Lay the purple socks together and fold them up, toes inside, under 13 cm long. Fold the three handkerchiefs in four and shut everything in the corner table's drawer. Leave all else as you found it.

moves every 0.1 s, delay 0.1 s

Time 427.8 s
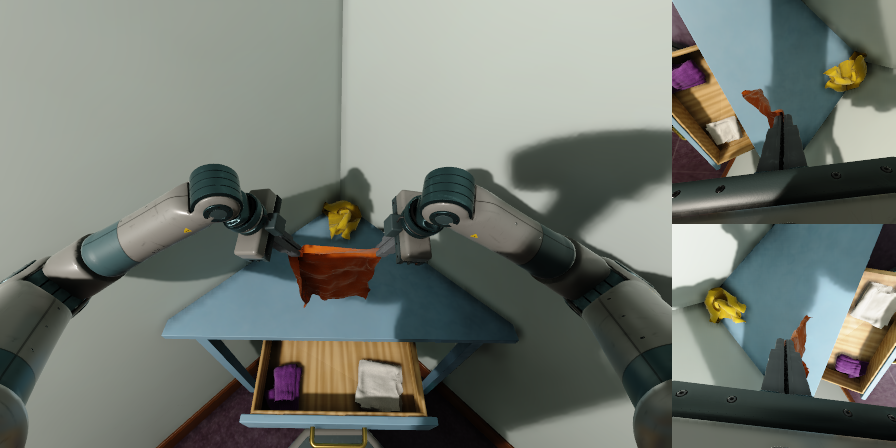C548 R526635352478593531498531405001e614610311 L477635354533591526511469595002e381608312 E500549

Le523532490
Le527535489
Le524529490
hold
hold
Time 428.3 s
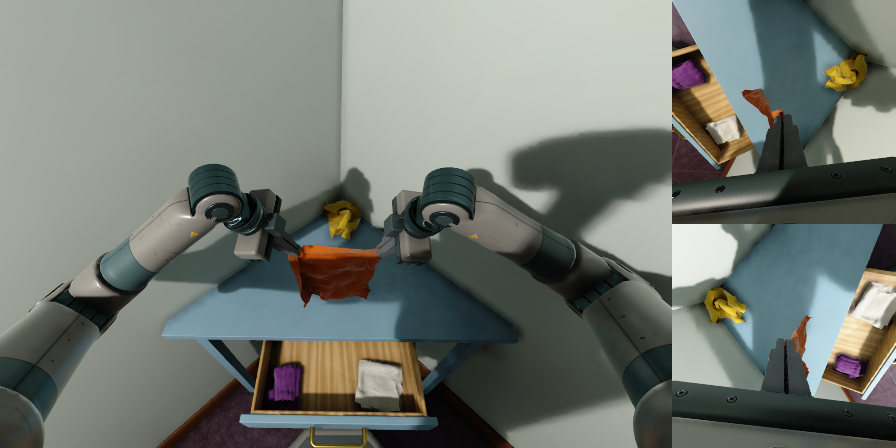C548 R526635352478593531498531405001e613610311 L477635353533591525511470595002e389619308 E500549

R501499499
hold
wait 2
Re502497501 L499500498500502502500
R501500498e505493502 L499500498500505503500e495490507
R501501498e507490503 L500501498501509504500e491482511
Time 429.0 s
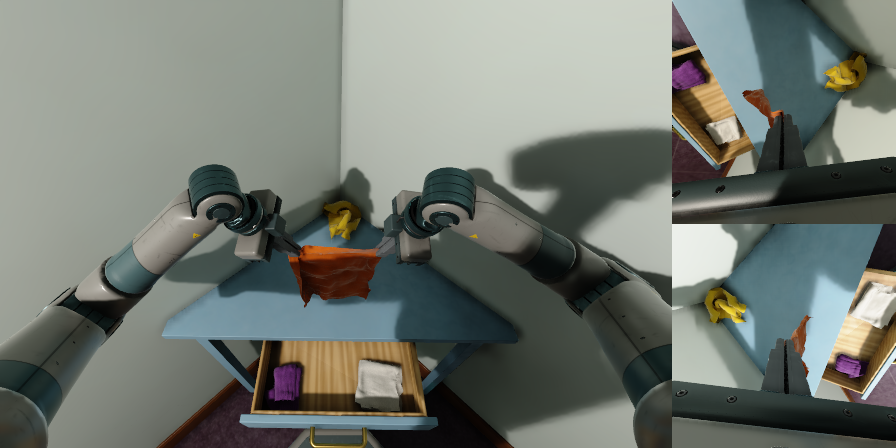C548 R526635352478593531498531405001e614609311 L477635353533591525512469594002e390620308 E500549

R501502497499500500500e508490502 L500501498501513506500
R501503496e506493501 L501502497501517507500
R501503496 L501503496502520508500
R501503496499500501500 L501503496502523508500
R501503496 L502503496503524508500
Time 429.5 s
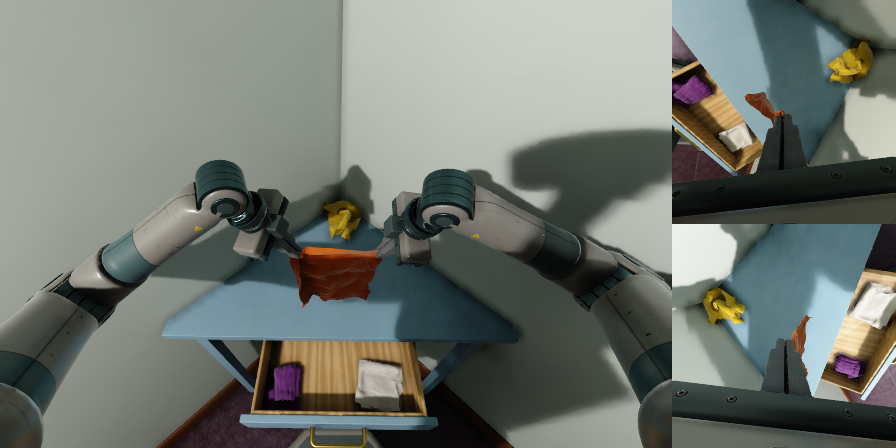C548 R526636352478593530498530405001e616606312 L478636353531593521532469590002e388613312 E500549

R500503496498500501500 L502503496503524508500
R500504496 L502503496504524508500
R500503496 L502503496505524508500
R500503496499499501500 L502502497505523507500
R500503496 L502502496505522506500
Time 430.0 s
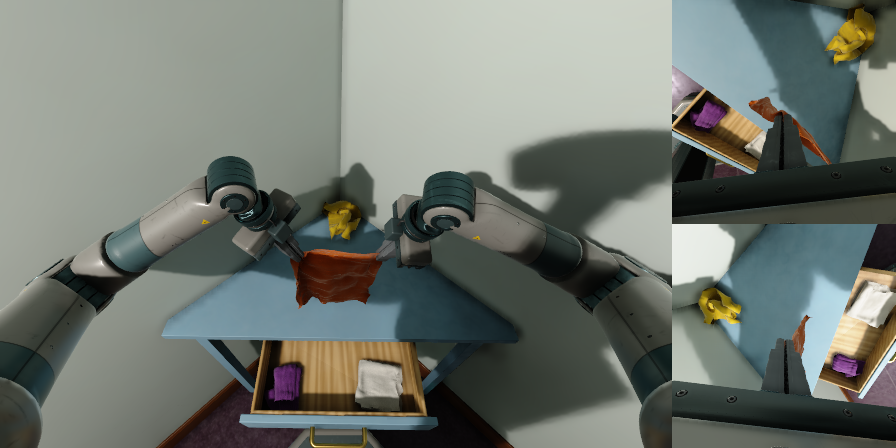C548 R526637351478593528497528404001e616607311 L479638352526595516562470572002e388609316 E500549

L502502496505520505500
R499502497 L502502497504516504500
L502501497503512503500
hold
hold
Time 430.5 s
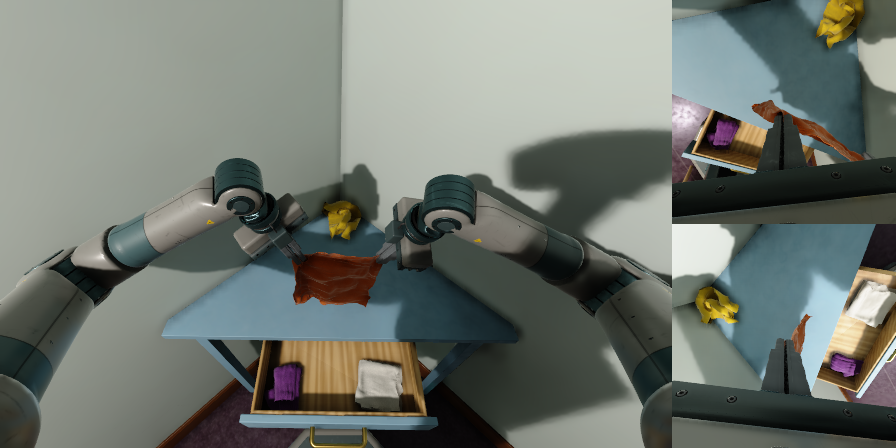C548 R526639350477593528498528404001e617608310 L479639351524596516579471554002e388607318 E500549

L500499499
hold
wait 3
R501499498
hold
hold
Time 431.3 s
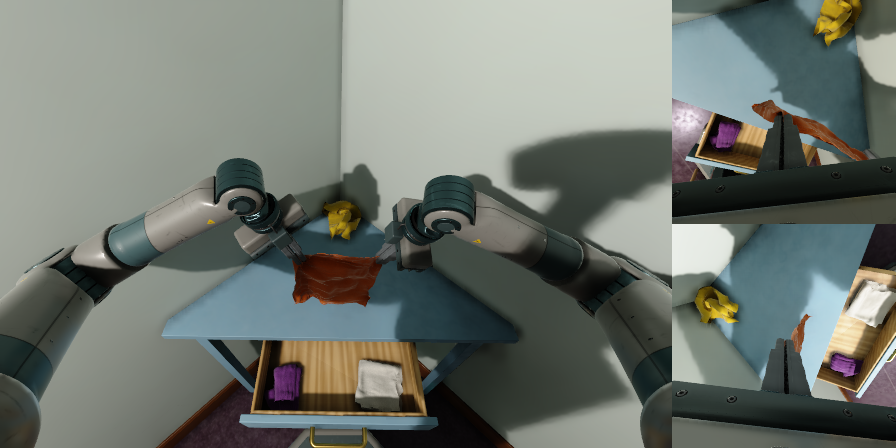C548 R526639350477593528498528404001e617608310 L479639351524596516580471553002e388606318 E500549

hold
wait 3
R500502499499500501500 L500502499500501500500
R500505499 L500505499500502500500
R500510500 L500510500500503501500
R500512501499500501500 L500513501499503501500
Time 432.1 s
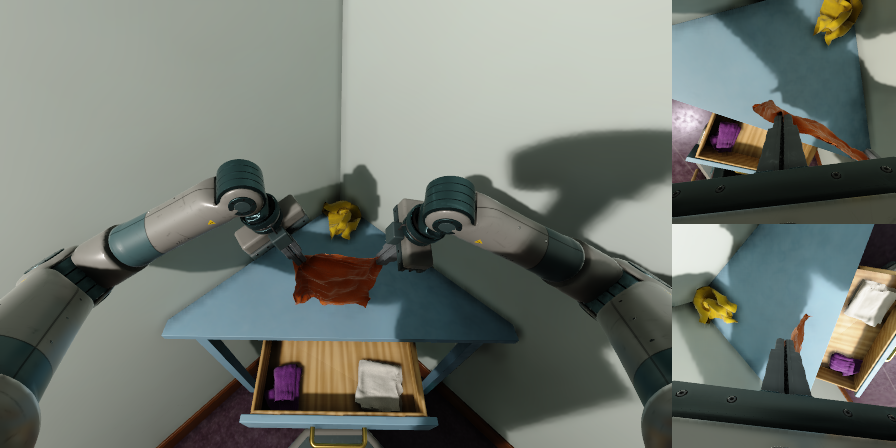C548 R526640350476593527498527404001e618608309 L479640351524596515581471552002e388607317 E500549

R500514503498500501500 L500514503499503501500
R500513506 L500514506499504501500
R500513510498500501500 L500513509499504501500
R500513513 L500513513499504501500
R500514515498500500500 L500513515499503500500
